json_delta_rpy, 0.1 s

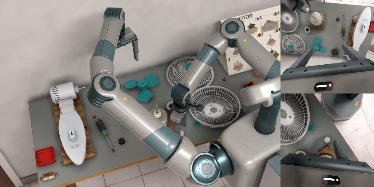R 423 97 47, 0 0 -100, -53 85 0, 55. L 689 232 335, 0 0 -100, 0 100 0, 128. Base. Camera -420 647 1502, 60 -26 -76, -48 -87 -8

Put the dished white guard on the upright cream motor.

{"right": {"position": {"x": -0.1, "y": 0.0, "z": -6.3}}}
